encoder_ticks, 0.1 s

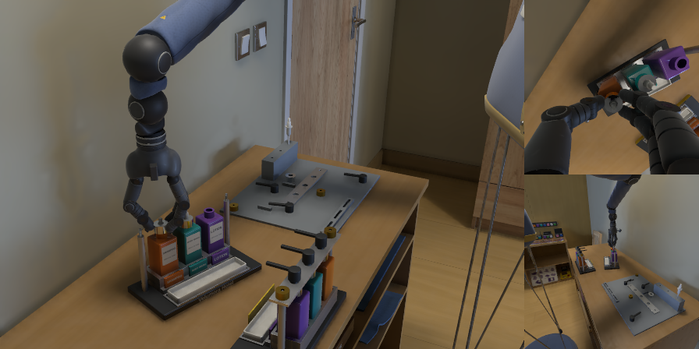R joints 90 19 -113 78 -69 5 -38, 864 -86 170, -2 -1 -100, -99 -12 2, 21, tips 0 -22 177, 15 21 178, -15 22 178. Torso joints 880. Base. Camera 705 1090 841, -5 -90 -43, -100 5 1
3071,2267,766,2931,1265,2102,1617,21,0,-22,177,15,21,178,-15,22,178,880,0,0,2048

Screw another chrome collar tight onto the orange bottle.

3067,2267,765,2929,1268,2100,1615,6,0,-11,173,15,12,175,-15,12,175,880,0,0,2048
